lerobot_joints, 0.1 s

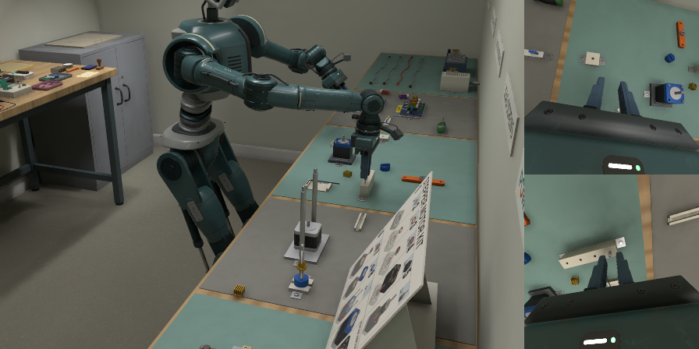R joints 84 30 -90 53 -92 85 26, 609 -267 77, 0 0 -100, -5 -100 0, 18. L joints 48 54 -51 132 -143 85 57, 473 198 148, 67 -6 -74, -10 -100 0, 26. Torso joints 418. Base. Camera 820 -1769 714, -30 87 -40, 94 33 0
{"right_j1.pos": 84.2, "right_j2.pos": 30.0, "right_j3.pos": -90.0, "right_j4.pos": 53.1, "right_j5.pos": -92.1, "right_j6.pos": 84.8, "right_j7.pos": 26.0, "right_grip.pos": 16, "left_j1.pos": 47.8, "left_j2.pos": 53.7, "left_j3.pos": -51.1, "left_j4.pos": 131.7, "left_j5.pos": -142.8, "left_j6.pos": 85.1, "left_j7.pos": 57.4, "left_grip.pos": 24, "t1.pos": 418.0, "forward.pos": 0.0, "left.pos": 0.0, "turn_left.pos": 0.0}

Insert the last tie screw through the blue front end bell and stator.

{"right_j1.pos": 84.0, "right_j2.pos": 29.5, "right_j3.pos": -90.0, "right_j4.pos": 52.6, "right_j5.pos": -92.2, "right_j6.pos": 84.5, "right_j7.pos": 26.0, "right_grip.pos": 16, "left_j1.pos": 47.8, "left_j2.pos": 53.7, "left_j3.pos": -51.1, "left_j4.pos": 131.7, "left_j5.pos": -142.8, "left_j6.pos": 85.1, "left_j7.pos": 57.4, "left_grip.pos": 24, "t1.pos": 418.0, "forward.pos": 0.0, "left.pos": 0.0, "turn_left.pos": 0.0}
